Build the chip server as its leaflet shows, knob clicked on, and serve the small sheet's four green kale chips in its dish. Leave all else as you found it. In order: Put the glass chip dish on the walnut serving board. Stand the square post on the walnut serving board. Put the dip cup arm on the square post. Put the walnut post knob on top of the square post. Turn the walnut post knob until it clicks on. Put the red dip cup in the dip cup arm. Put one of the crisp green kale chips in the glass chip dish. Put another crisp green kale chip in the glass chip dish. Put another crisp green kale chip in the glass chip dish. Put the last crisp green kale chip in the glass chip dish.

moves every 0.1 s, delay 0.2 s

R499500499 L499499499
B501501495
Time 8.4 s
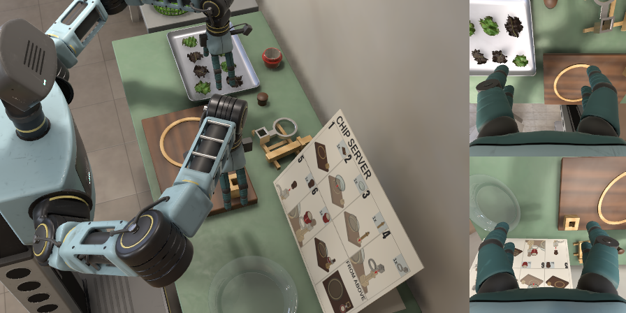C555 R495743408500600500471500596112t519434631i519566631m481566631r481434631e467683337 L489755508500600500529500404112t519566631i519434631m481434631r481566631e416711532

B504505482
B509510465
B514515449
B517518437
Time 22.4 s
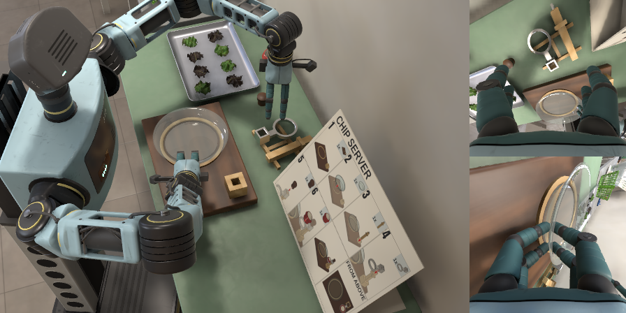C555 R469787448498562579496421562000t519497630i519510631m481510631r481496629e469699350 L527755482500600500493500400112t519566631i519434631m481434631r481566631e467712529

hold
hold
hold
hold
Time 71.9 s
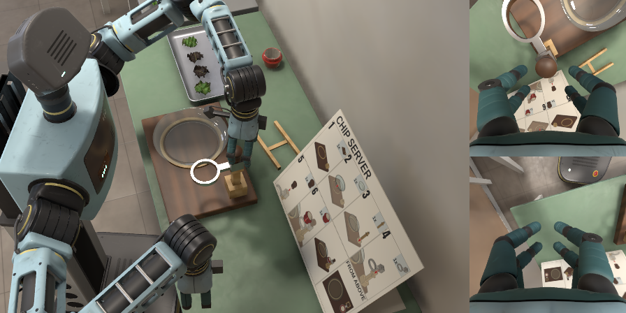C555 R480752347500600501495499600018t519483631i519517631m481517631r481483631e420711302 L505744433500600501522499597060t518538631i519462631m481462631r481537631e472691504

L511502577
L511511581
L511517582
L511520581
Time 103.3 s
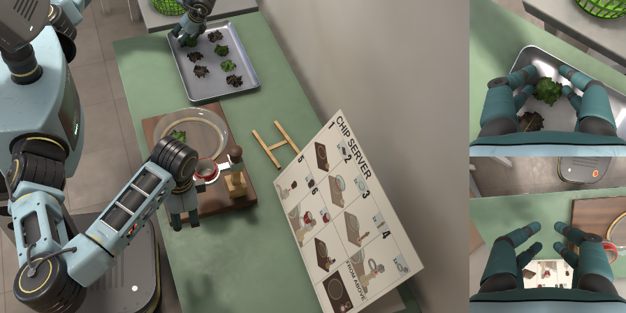C555 R471752389500600500476500597018t519483631i519517631m481517631r481483631e421711333 L459794585467588533571500571029t519522631i519477631m481468632r481532632e405721577

L499475500
L499473499e498491500
L499480500
hold
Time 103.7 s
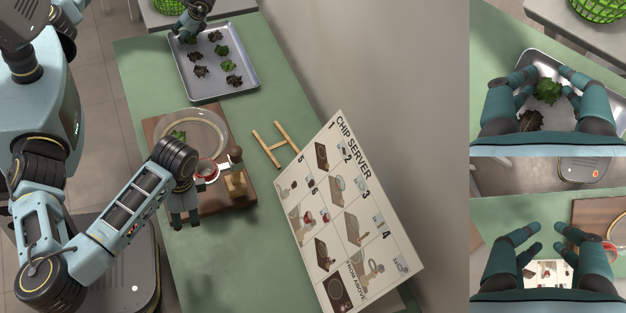C555 R471752390500600500476500597018t519483631i519517631m481517631r481483631e421711333 L459791585467588534571500571029t519523631i519477631m481469631r481532631e405720577

hold
hold
hold
hold
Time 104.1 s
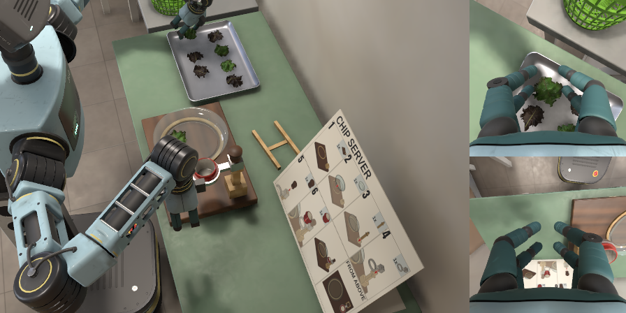C555 R471752389500600500476500597018t519483631i519517631m481517631r481483631e421711333 L459786586466588534571500571029t519523631i519477630m481469631r481532631e404718577

hold
L499499499
L499497498
L500488493
L502479483
L505472465500499500500
L508471447
L510474432
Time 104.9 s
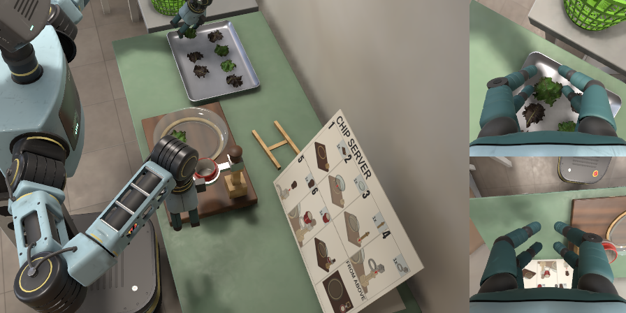C555 R471752390500600500476500597018t519483631i519517631m481517631r481483631e421711333 L459783584467588534571500571029t519523631i519477630m481469631r481532631e404717577

L511479423e534484482
L512484418
L512488417
L512492416499499501500
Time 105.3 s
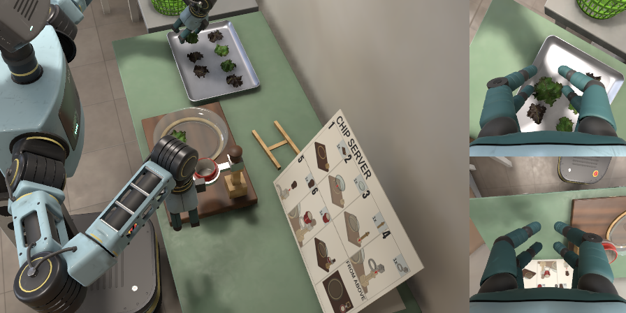C555 R471752389500600500476500597018t519483631i519517631m481517631r481483631e421711333 L463775563467588534570499571030t519523631i519477630m481469631r481532631e413712573

L512495415
L512497414
L512499414499499500500e546494453
L512501414e544488445
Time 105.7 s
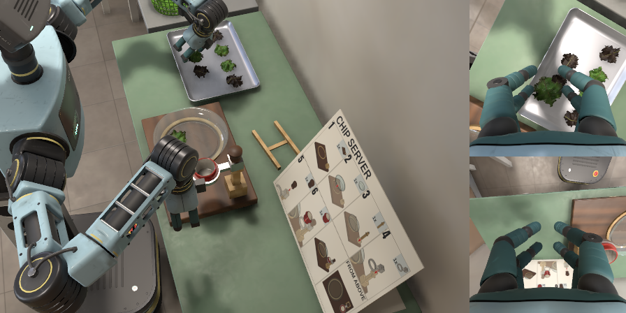C555 R471752389500600500476500597018t519483631i519517631m481517631r481483631e421711333 L466772541466588534570499571030t519523631i519477630m481469631r481532631e423710566

L512502415e541489440
L512503415499499500500e538495437
L512505415e535503434
L513508415499498500500
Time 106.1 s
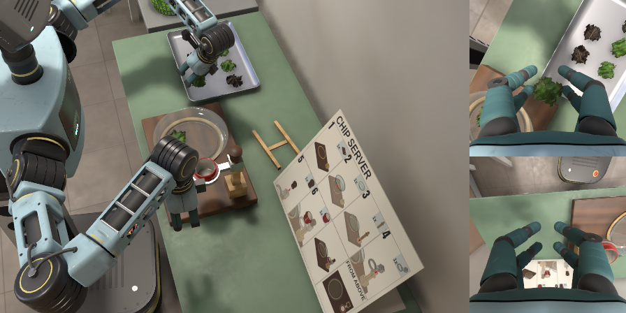C555 R471752389500600500476500597018t519483631i519517631m481517631r481483631e421711333 L470772512466587534570499572030t519523631i519477630m481469631r481532631e439706545

L512511417
L511514424499499499500
L508518436
L505523456
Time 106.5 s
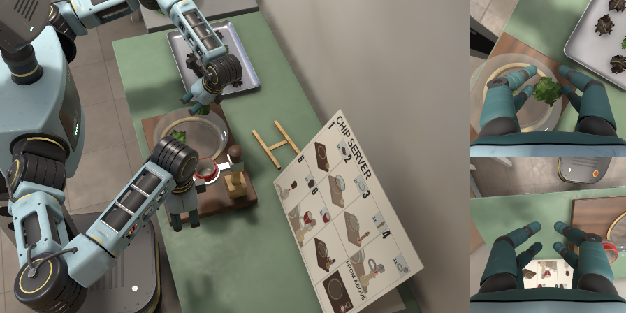C555 R471752389500600500476500597018t519483631i519517631m481517631r481483631e421711333 L474774490465587534569500573030t519523631i519477630m481469631r481532631e446709530

L502526475
L500527489499499500500
L499524496
hold
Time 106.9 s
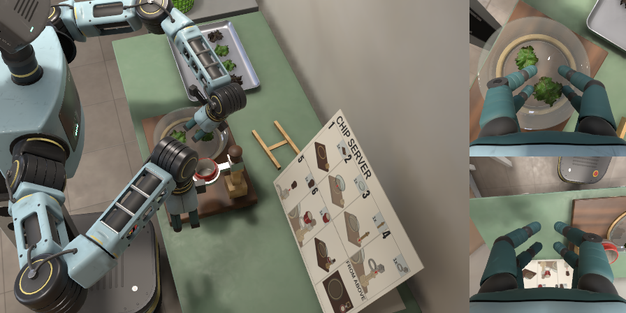C555 R471752389500600501476499597018t519483631i519517631m481517631r481483631e421711333 L476781473465587533568500573030t519523631i519477630m481469631r481532631e449715514

hold
L498503500
hold
hold
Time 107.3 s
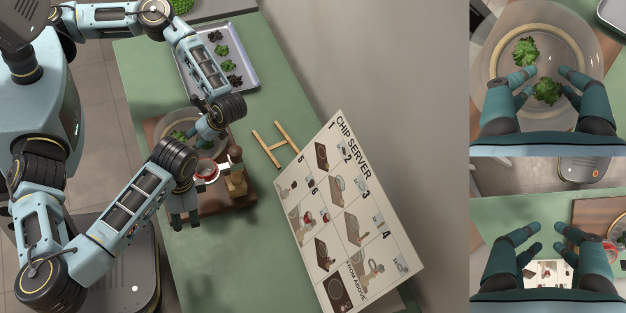C555 R471752389500600501476499597018t519483631i519517631m481517631r481483631e421711333 L476786472464587533568500573030t519523631i519477630m481469631r481532631e450718513

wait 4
L499499502
hold
hold
hold
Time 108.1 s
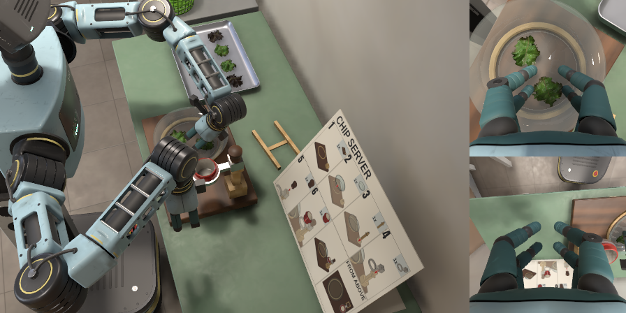C555 R471752389500600501476499597018t519483631i519517631m481517631r481483631e421711333 L476786472464587533568500573030t519523631i519477630m481469631r481532631e450718513

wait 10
Lt500502500i500498501m500502500r500498500
L499500501501500500500t500508500i500493501m500499500r500501500
L499500501501500501500t500513500i500488501m500495500r500504500
L499498501t500512500i500487500m500494500r500505500
L499489501501500501500i500491500
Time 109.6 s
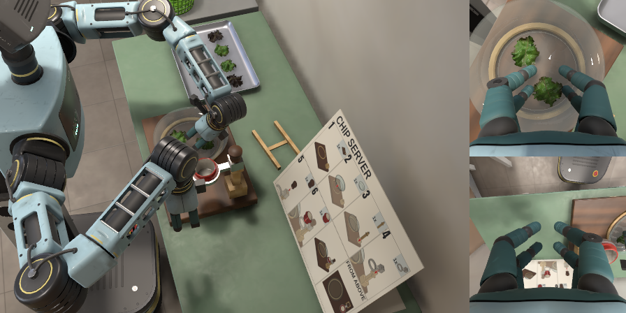C555 R471752389500600501476499597018t519483631i519517631m481517631r481483631e421711333 L476786473464587533568500573034t519525631i519475631m481468631r481532631e450718513

L499479502
L501468512500502500500
L503463525499504500500
L507466543498510499500
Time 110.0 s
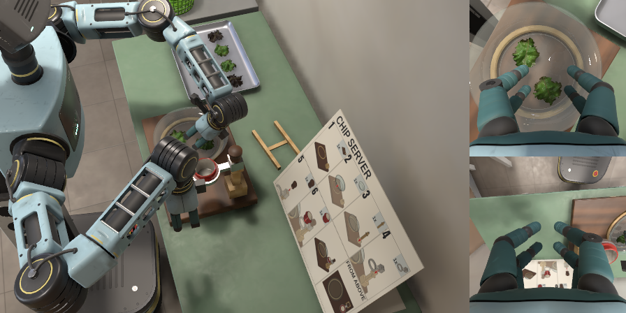C555 R471752389500600501476499597018t519483631i519517631m481517631r481483631e421711333 L476784473463587534568500573057t519537631i519464631m481463631r481536631e450717512

L511474559497515499500
L513482570497519499500
L514488576498521498500
L514493578498522498500
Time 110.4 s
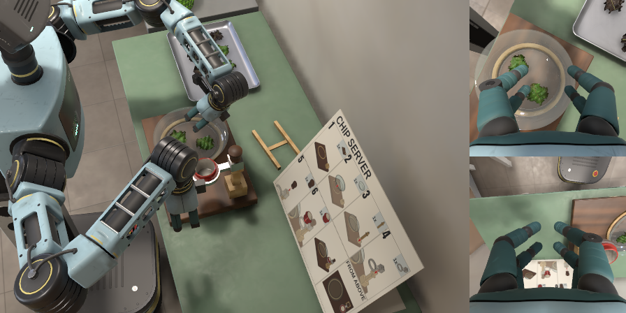C555 R471752389500600501476499597018t519483631i519517631m481517631r481483631e421711333 L478774483467588535573501568057t519537631i519463631m481463631r481537631e448710521

L514496578499523498500
L514499579499523499500
L515501579500523499500e477496541
L515504579500523499500
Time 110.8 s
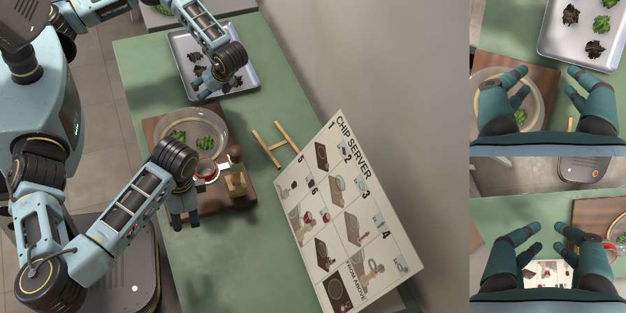C555 R471752389500600501476499597018t519483631i519517631m481517631r481483631e421711333 L483771506477589539587501550057t519537631i519463631m481463631r481537631e443707538

L515506578501523499500
L514511578501522499500
L514516576502522499500
L512523570502521499500
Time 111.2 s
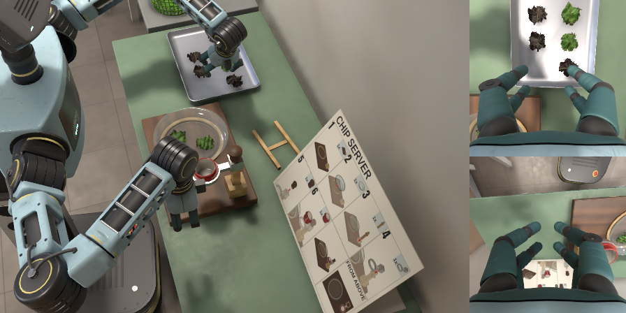C555 R471752389500600501476499597018t519483631i519517631m481517631r481483631e421711333 L490772532488590543597501525058t519537631i519463631m481463631r481537631e434707553

L510528560503519500500
L507529543502514500500
L504527527
L502519514501504499500
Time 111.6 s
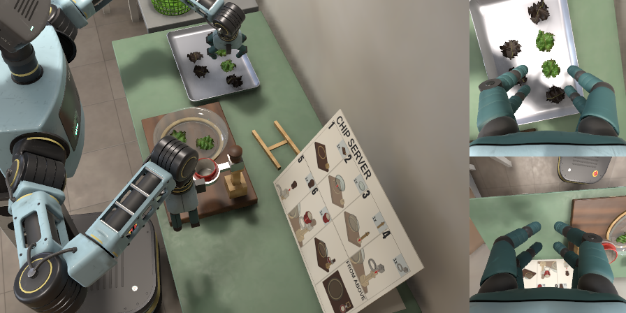C555 R471752389500600501476499597018t519483631i519517631m481517631r481483631e421711333 L494779553498589545600500504058t519537631i519463631m481463631r481537631e428710561

L500511506501502499500
hold
hold
hold
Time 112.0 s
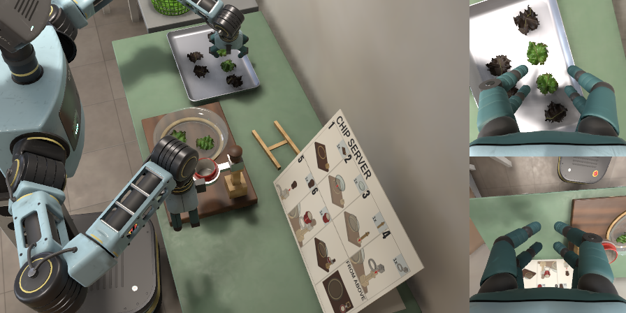C555 R471752389500600500476499597018t519483631i519517631m481517631r481483631e421711333 L495785557500589546600500499058t519537631i519463631m481463631r481537631e428712562

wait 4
L500499499
hold
hold
hold
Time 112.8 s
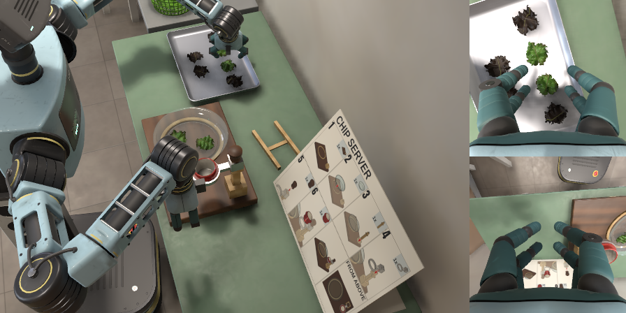C555 R471752389500600500476500597018t519483631i519517631m481517631r481483631e421711333 L495785557501588547600500499058t519537631i519463631m481463631r481537631e428713562

hold
L498506500499500500500t500499500i500501500m500501500r500499500
L498513499
L498520499498500500500
L499523500e505508497
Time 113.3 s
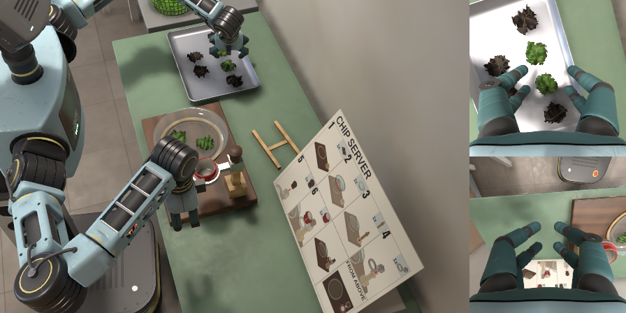C555 R471752389500600500476500597018t519483631i519517631m481517631r481483631e421711333 L495785557501589547600500499057t519537631i519463631m481463631r481537631e428713561

L499522500e506507496
L499519500
L498514500
hold
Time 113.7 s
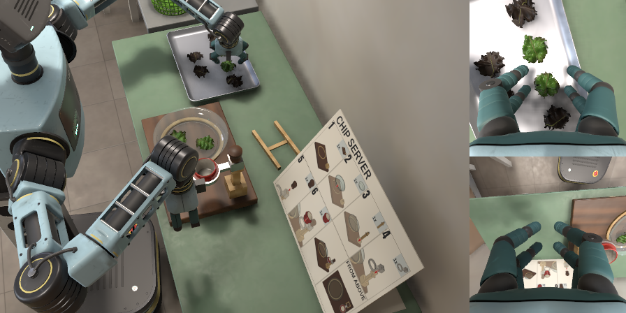C555 R471752389500600500476500597018t519483631i519517631m481517631r481483631e421711333 L495792557500589545600500499056t519536631i519464631m481463631r481536631e429715561

hold
hold
hold
L500501500t500494500i500506500m500506500r500494500
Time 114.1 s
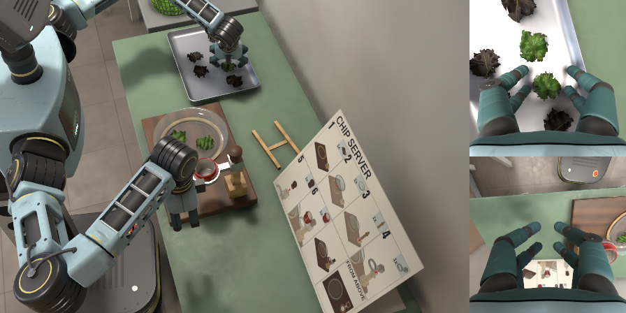C555 R471752389500600501476499597018t519483631i519517631m481517631r481483631e421711333 L495795557501589545600500499056t519536631i519464631m481464631r481536631e430716561

L499500500501500500500t500488500i500512500m500512500r500488500
L499500500502500500500t500488500i500512500
L499500500i500511500m500512500r500488500
L499500500503501500500t500494500i500506500m500500499r500500499
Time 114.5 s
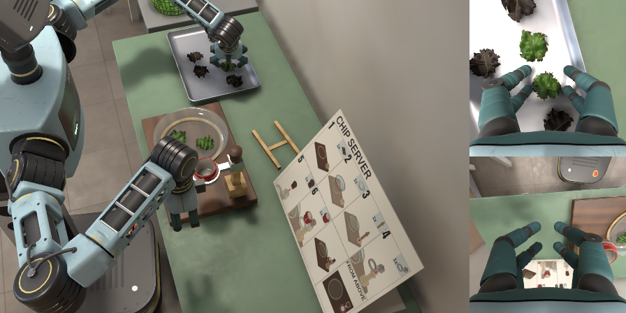C555 R471752389500600501476499597018t519483631i519517631m481517631r481483631e421711333 L495795557501589545600500499038t519527631i519472631m481470632r481531632e430716560

L499499500t500498499i500502499m500503499r500497499
L499491500
L499482500501500500500
L499475500
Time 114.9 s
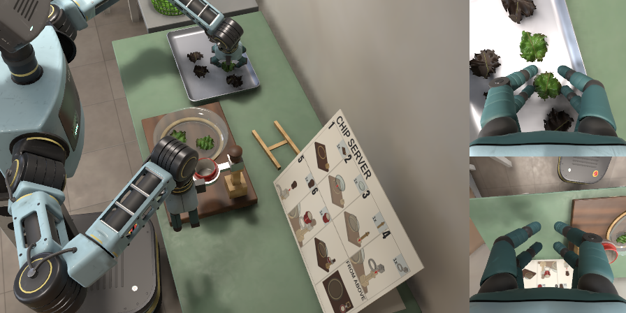C555 R471752389500600500476499597018t519483631i519517631m481517631r481483631e421711333 L495794557501588547600500498028t519522631i519478631m481470631r481530631e430716560

L499474500
L499480500
hold
hold
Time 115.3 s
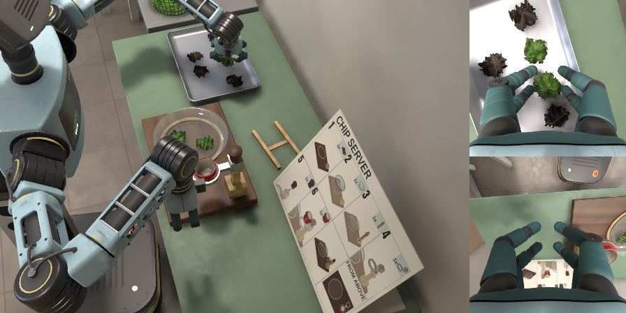C555 R471752389500600500476500597018t519483631i519517631m481517631r481483631e421711333 L495787557501588548600500498029t519522630i519477630m481470631r481530631e429713561

hold
hold
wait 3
L497490496
L495481489
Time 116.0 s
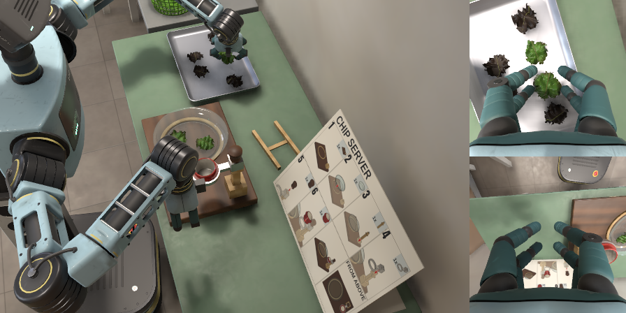C555 R471752389500600500476500597018t519483631i519517631m481517631r481483631e421711333 L495786557501588548600500498029t519522630i519477630m481470631r481530631e429712561

L491472473
L486469456500499500500
L482471439
L479477429e515484478
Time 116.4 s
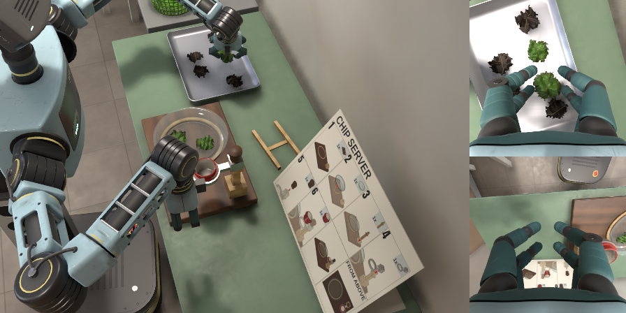C555 R471752389500600500476500597018t519483631i519517631m481517631r481483631e421711333 L494781553501588548600500498029t519522630i519477630m481470631r481530631e428709560

L477483424500498500500e518484473
L476488422
L475492421500498501500
L475495420
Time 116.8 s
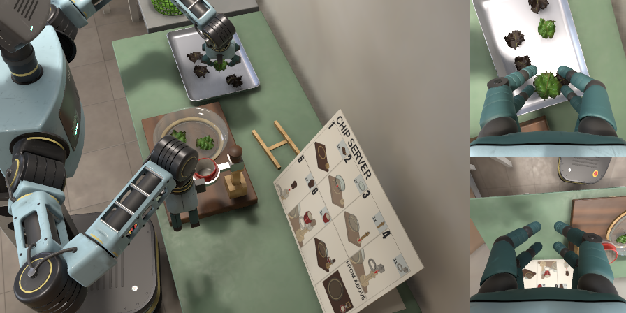C555 R471752389500600500476500597018t519483631i519517631m481517631r481483631e421711333 L488774532501588548600499499029t519522630i519477630m481470631r481530631e433705553

L475498420499498501500
L475500420
L475503420
L474505420
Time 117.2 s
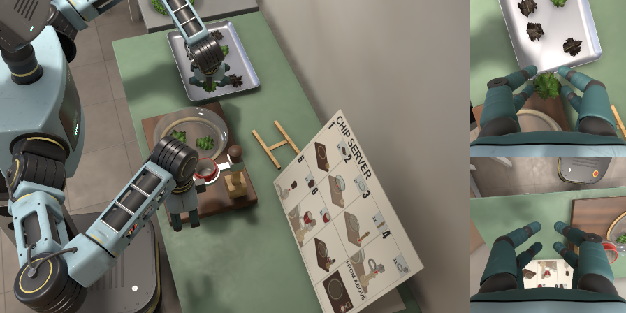C555 R471752389500600500476500597018t519483631i519517631m481517631r481483631e421711333 L481772511500587549600499501029t519522630i519477630m481470631r481530631e438703544

L474507420499498501500
L475510421
L477514428
L480518438499499500500
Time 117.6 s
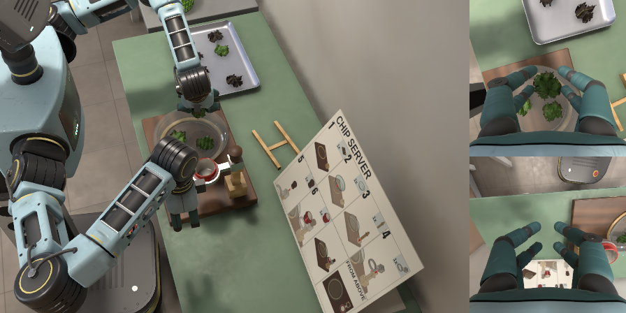C555 R471752389500600500476500597018t519483631i519517631m481517631r481483631e421711333 L473773484499587548600500502029t519522630i519477630m481470631r481530631e446705523

L485522457
L490525475
L495526489
L497524497
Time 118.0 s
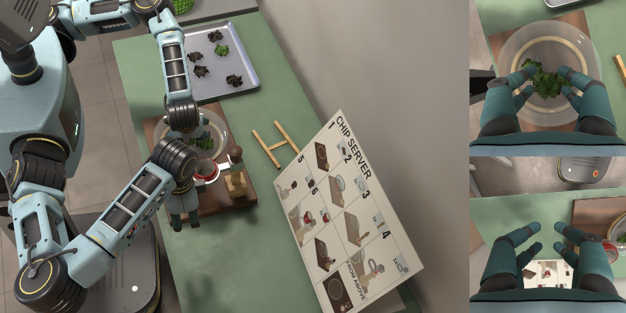C555 R471752389500600500476500597018t519483631i519517631m481517631r481483631e421711333 L468778467498587549600500504029t519522630i519477630m481470631r481530631e448709511

L499517499
hold
hold
hold
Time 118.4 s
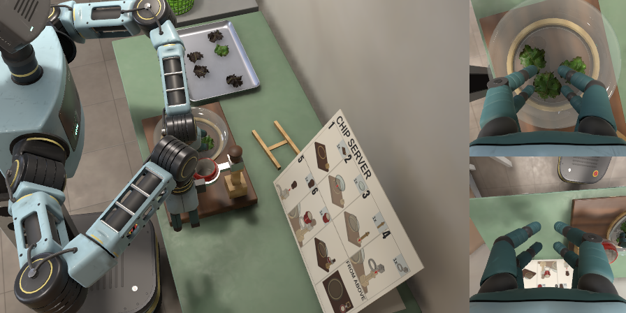C555 R471752389500600500476499597018t519483631i519517631m481517631r481483631e421711333 L467786464498588548600500504029t519522630i519477630m481470631r481530631e449713508

hold
hold
L499500501
L499500502
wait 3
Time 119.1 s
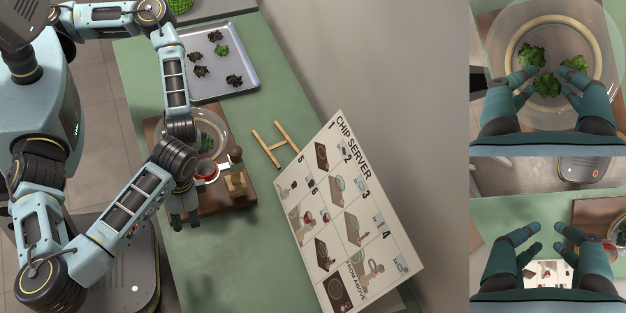C555 R471752389500600501476499597018t519483631i519517631m481517631r481483631e421711333 L467786464498588548600500504029t519522630i519477630m481470631r481530631e449713508

L499500501
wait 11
L499499501501500500500t500501500
Lt500504501i500496501m500501500r500499500
L499499501502500500500t500510501i500490501m500497500r500503500
L498498501502500500500t500513501i500487501m500494500r500506500
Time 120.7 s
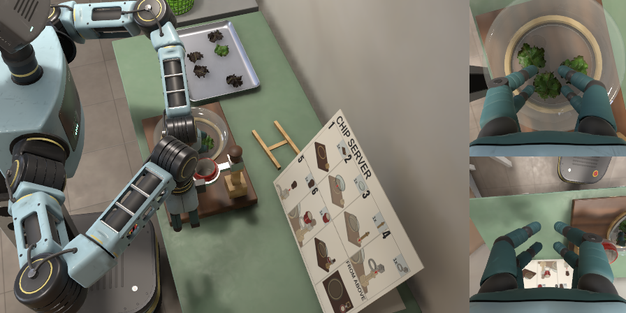C555 R471752389500600501476499597018t519483631i519517631m481517631r481483631e421711333 L467786464498588548600500504030t519523631i519477631m481470631r481530631e449713508

L498490501t500510500i500490500m500494500
L499479503m500496500
L501469513
L504464527500501500500e493470523
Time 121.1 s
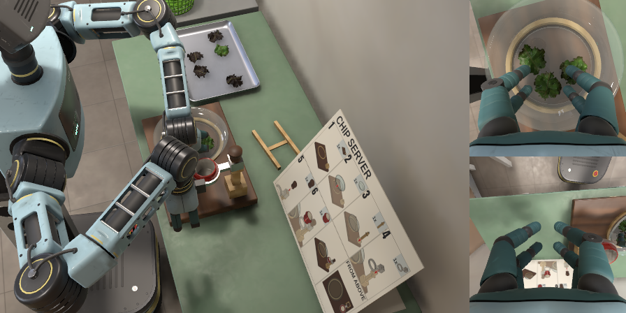C555 R471752389500600501476499597018t519483631i519517631m481517631r481483631e421711333 L467784464498587550600500504054t519536631i519465631m481464631r481535631e449712507

L508468546500502500500e489465537
L511475563500502500500e486468549
L512483573499503500500e484477559
L513488578499503500500e481485563
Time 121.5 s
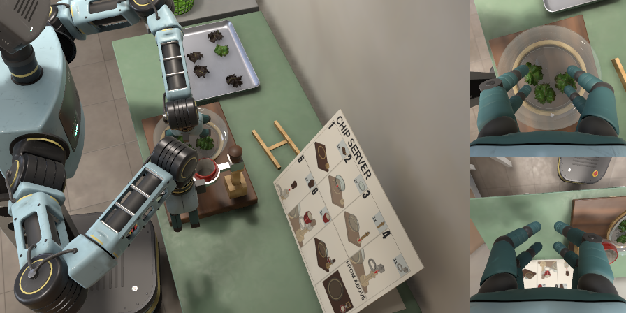C555 R471752389500600501476499597018t519483631i519517631m481517631r481483631e421711333 L469775475499587550600500502056t519536631i519464631m481464631r481536631e446703517

L513493580499503500500
L513495581500504500500
L514497581500504500500
L514498581500504500500
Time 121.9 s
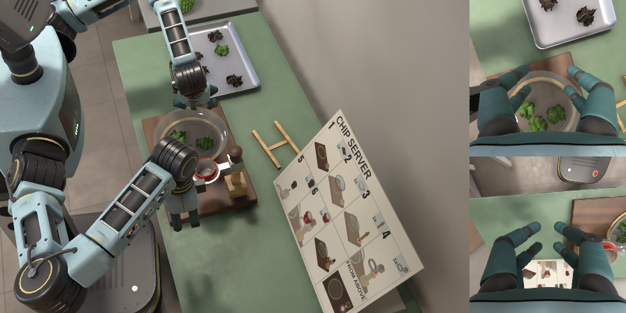C555 R471752389500600501476499597018t519483631i519517631m481517631r481483631e421711333 L474772499501588548600500499056t519536631i519464631m481464631r481536631e440699537

L514499582500504500500
L514501582
L513503582500503500500
L514504582500504500500
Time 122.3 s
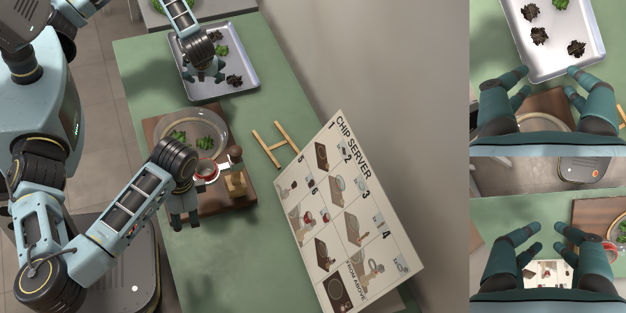C555 R471752389500600501476499597018t519483631i519517631m481517631r481483631e421711333 L479771523503588547600500495056t519536631i519464631m481464631r481536631e431700553

L514506582
L514509582501504500500
L514512581501504499500e476521525
L513516579501504499500e478527523
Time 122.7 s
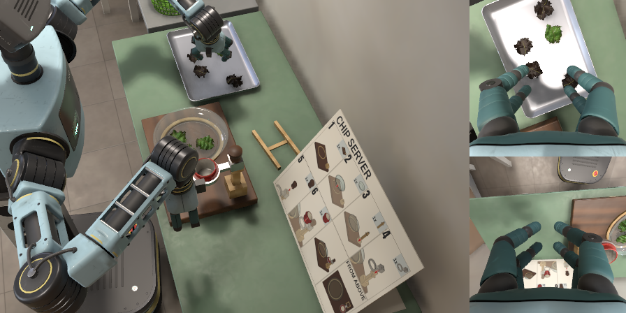C555 R471752389500600501476499597018t519483631i519517631m481517631r481483631e421711333 L484772544504588546600500492056t519536631i519464631m481464631r481536631e424703562

L512521573500504499500
L510526565
L507528549
L504526532
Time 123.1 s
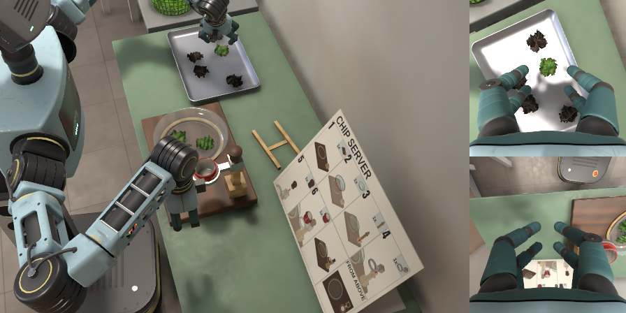C555 R471752389500600501476499597018t519483631i519517631m481517631r481483631e421711333 L488777567506589546599500488056t519536631i519464631m481464631r481536631e417710570

L502518517
L500510508
L499504503501501500500
hold
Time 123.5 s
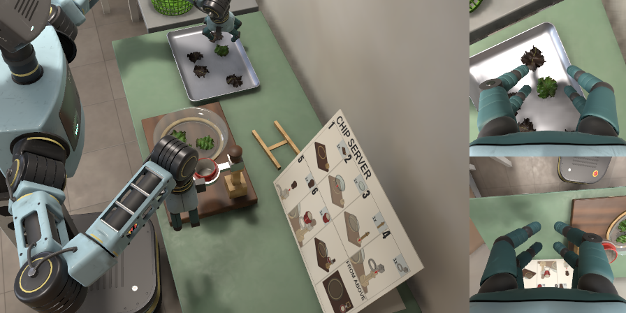C555 R471752389500600500476500597018t519483631i519517631m481517631r481483631e421711333 L490785577506589546599500487056t519536631i519464631m481464631r481536631e416715571

hold
hold
hold
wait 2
L499499499
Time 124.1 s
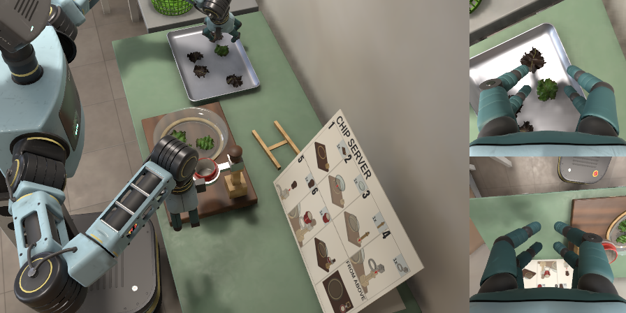C555 R471752389500600500476500597018t519483631i519517631m481517631r481483631e421711333 L490785577506588546599500486056t519536631i519464631m481464631r481536631e416715571

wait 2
L499505498499500499500t500499500i500501500m500501500r500499500
L499512498498500499500
L499519498
L499522499498501500500
L499522500
L499519500
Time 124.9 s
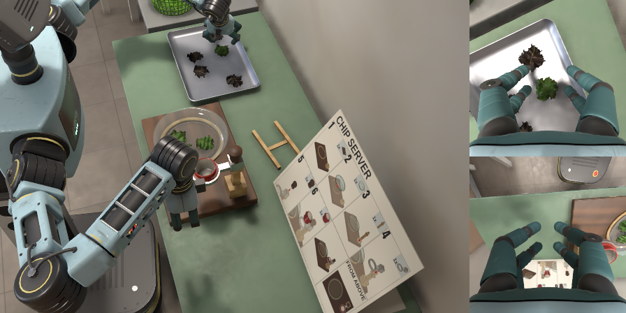C555 R471752389500600500476500597018t519483631i519517631m481517631r481483631e421711333 L490788577507589545599499486055t519535631i519465631m481465631r481536631e416716571

L499513500
hold
hold
hold
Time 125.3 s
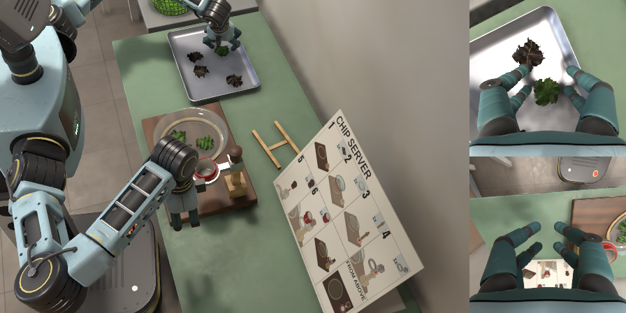C555 R471752389500600500476500597018t519483631i519517631m481517631r481483631e421711333 L490795577507589544599500485054t519535631i519465631m481465631r481536631e417718571

hold
L499500500501500500500t500494500i500506500m500506500r500494500
L499499499t500488500i500512500m500512500r500488500
L499499499502500499500t500488500i500512500r500488500
L499499500502500499500t500498500i500502500m500502500r500498500
